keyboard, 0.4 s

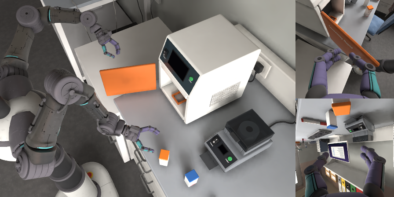R -19 824 398, 90 38 -23, 25 0 97, 59, tips 0 -36 96, 8 35 97, -8 35 97. L -174 767 772, 53 72 -45, -64 -1 -77, 15, tips 0 14 96, 8 -12 96, -8 -12 96. Camera 988, -4 82 58, 100 5 0

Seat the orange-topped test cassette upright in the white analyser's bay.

R> f35 s1 L> f35
